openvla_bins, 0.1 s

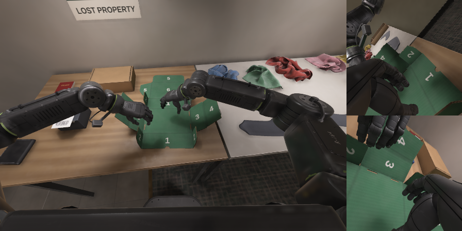R -11 -29 595, -2 59 81, -90 -36 24, 65, tips 12 1 104, 18 78 105, 3 78 105, -11 79 102, -23 76 91. L -123 29 519, 12 52 85, -99 9 9, 32, tips 12 -17 105, 17 -61 105, 3 -62 105, -10 -62 102, -24 -64 92. Base. Head -1 53. Camera 553, 0 -60 -80

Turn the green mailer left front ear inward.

128 128 128 128 128 128 206 128 128 128 128 128 128 128 128 128 128 128 128 128 128 128 128 128 128 128 128 128 100 128 128 128 128 128 128 128 128 128 128 128 128 128 128 128 128 128 128 128 128
